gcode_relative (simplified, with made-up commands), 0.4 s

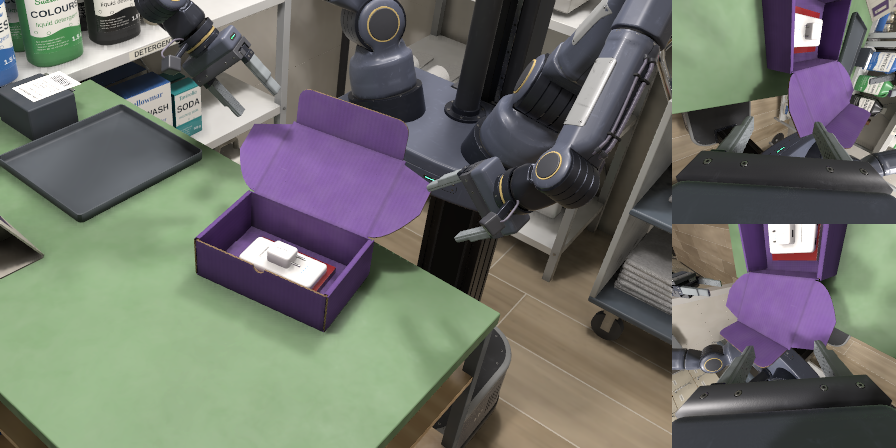R 429 -183 226, -36 60 -72, 18 -71 -68, 84. L 382 200 163, -5 -73 -69, 3 -69 73, 84. Base. Camera 1268 599 881, -64 -44 -63, -62 78 8

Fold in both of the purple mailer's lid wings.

T1 G91 G1 X6.2 Y-23.6 Z-26.0 A1.9 B8.9 C-13.1 S83.8
T2 G91 G1 X-6.7 Y-11.2 Z2.8 A-4.1 B10.1 C11.1 S84.0
